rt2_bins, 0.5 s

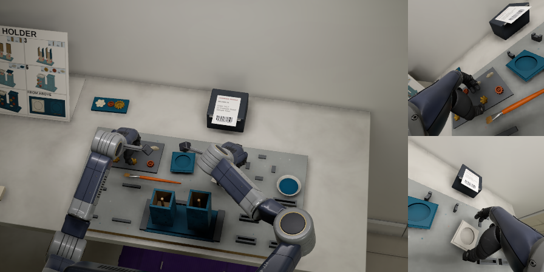R 674 -107 78, 0 -1 -100, 96 -28 0, 86, tips 15 -4 124, 24 97 125, 6 97 125, -10 40 66, -22 39 59. L 681 185 67, 0 -1 -100, -100 0 0, 35, tips 15 -22 124, 24 -71 125, 6 -72 125, -10 -41 66, -22 -39 60. Base. Camera -309 -246 1621, 57 12 -81, 18 -98 -2

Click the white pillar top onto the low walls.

0 128 127 104 128 128 128 28 128 128 128 128 128 128 128 128 128 128 128 128 128 128 128 128 128 128 128 128 128 163 128 128 128 128 128 128 128 128 128 128 128 128 128 128 128 128 128 128
